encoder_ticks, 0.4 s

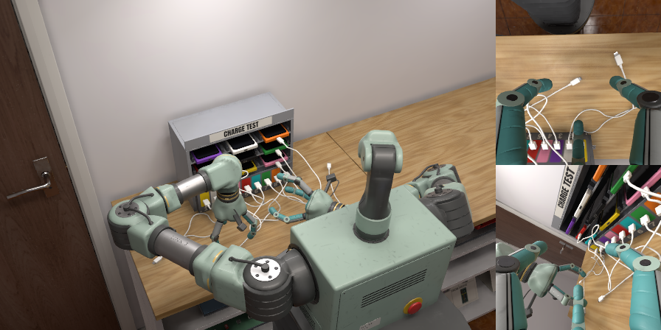R joints 52 42 -95 140 -20 -74 -72, 446 -25 170, 82 57 0, -1 0 -100, 96, tips 0 -61 147, 47 27 147, -46 27 147. L joints 85 36 -90 116 119 -108 53, 438 138 92, 1 0 -100, -48 88 0, 96, tips 0 61 147, 46 -26 147, -47 -27 147. Torso joints 391. Base. Camera -544 495 1253, 69 -30 -66, -42 -91 -3
2634,2527,964,3638,1819,1201,1233,96,0,-61,147,47,27,147,-46,27,147,3015,2456,1021,3362,3400,822,2651,96,0,61,147,46,-26,147,-47,-27,147,391,0,0,2048

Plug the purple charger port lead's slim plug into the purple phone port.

2634,2527,964,3638,1819,1201,1233,66,0,-48,147,31,18,147,-31,18,147,2994,2454,1019,3359,3374,831,2645,64,0,47,147,29,-17,134,-31,-17,137,391,0,0,2048
